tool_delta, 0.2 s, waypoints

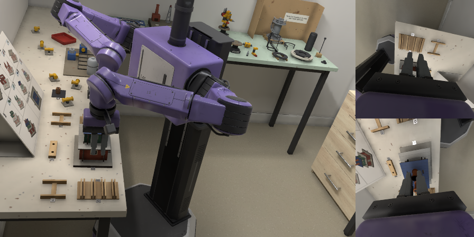R -138 705 1094, -11 99 -2, 97 11 20, 14. L -98 680 860, 0 100 0, -98 0 -20, 15. Base. Camera 863, 10 53 84, 98 -19 0

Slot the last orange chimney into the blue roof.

R500493504490500500486 L500500500 B500500500
